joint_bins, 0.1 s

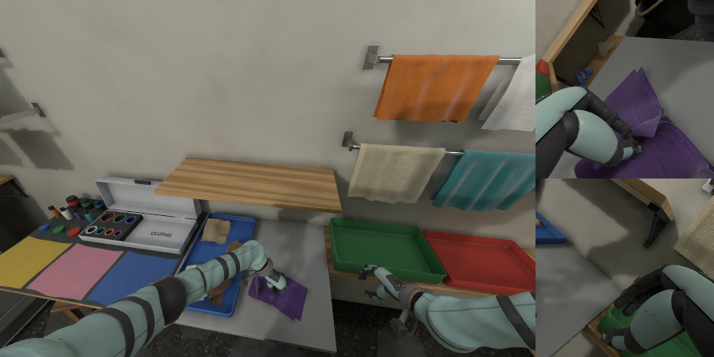R joints 77 72 -127 125 134 48 -48, 385 -220 203, 19 31 -93, 94 22 26, 25, tips 13 21 104, 18 58 105, 4 58 105. L joints 39 12 -52 47 101 -68 -67, 411 28 13, 0 0 -100, 21 98 0, 0, tips 13 -32 104, 14 -42 105, 5 -38 53. Torso joints 400. Base. Head 9 36. Camera 84 12 768, 80 12 -59, 15 -99 0

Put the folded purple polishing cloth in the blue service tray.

128 128 128 128 128 128 128 79 128 128 128 128 128 128 128 128 128 128 128 128 128 128 128 128 0 128 128 128 128 128 128 128 128 128 128 128 128 128 128 128
